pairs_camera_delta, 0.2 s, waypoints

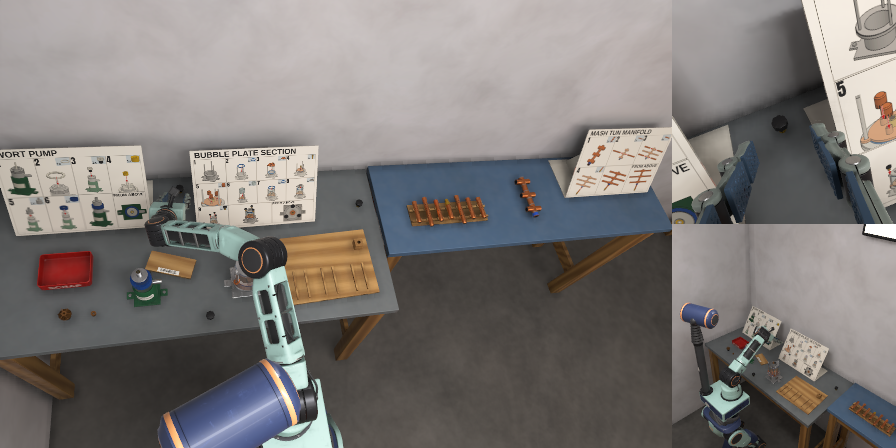R -522 -83 1617, -14 -37 92, 98 5 17, 53. Base. Camera 1598, 18 -47 -86

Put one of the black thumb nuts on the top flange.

position x=-25 y=-31 z=+47 rotation rx=+0.8 ry=-0.5 rz=+0.0 grip=-1 | base forward=+0 left=+0 turn_left=+0.0
